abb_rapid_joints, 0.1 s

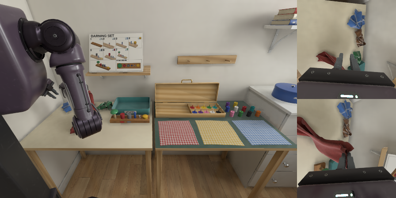R joints -17 5 -19 121 31 -52 -102, 497 -176 1072, 75 -5 -66, 66 -1 75, 5. L joints 7 -6 -15 99 -20 -78 95, 546 23 1059, 43 -26 -87, 75 -44 50, 22. Torso joints 944. Base. Camera -467 -350 1482, 84 -26 -48, -30 -95 -2
T_ROB_R: MoveAbsJ [-17.3,5.2,-19.3,120.9,30.9,-52.0,-101.9], vmax, fine, tool0;
T_ROB_R: g_MoveTo 5.2;
T_ROB_L: MoveAbsJ [7.3,-6.0,-15.0,99.1,-20.0,-77.9,94.7], vmax, fine, tool0;
T_ROB_L: g_MoveTo 21.8;
Set_torso [943.6];
Set_base [0.0,0.0,0.0];

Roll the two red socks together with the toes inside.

T_ROB_R: MoveAbsJ [-18.2,6.1,-17.8,120.8,25.0,-44.2,-98.5], vmax, fine, tool0;
T_ROB_R: g_MoveTo 0.0;
Set_base [-0.2,0.0,0.0];
